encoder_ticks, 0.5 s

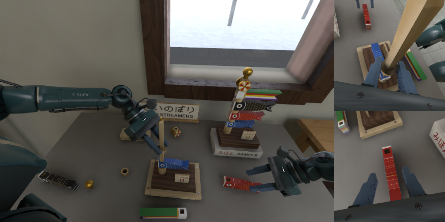R joints 76 37 -112 72 -34 53 -101, 478 -115 61, -18 71 -69, 97 24 0, 48. L joints 77 69 -95 107 -51 57 -81, 389 192 178, -11 -73 -67, -99 15 -1, 29. Torso joints 405. Base. Camera 106 37 594, 70 34 -63, 43 -90 0
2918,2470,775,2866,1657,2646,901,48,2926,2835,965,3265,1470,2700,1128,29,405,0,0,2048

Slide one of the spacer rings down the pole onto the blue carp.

2860,2414,789,2800,1656,2633,872,48,2846,2800,952,3210,1463,2648,1054,0,405,0,0,2048
